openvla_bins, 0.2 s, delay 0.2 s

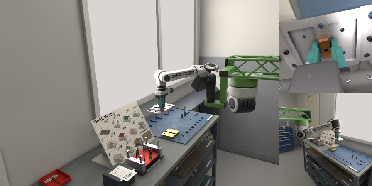R 161 94 1551, 6 96 27, 59 -25 77, 25. Base. Camera 717, -6 -96 -26

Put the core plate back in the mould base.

123 137 92 128 128 128 0 128 128 128
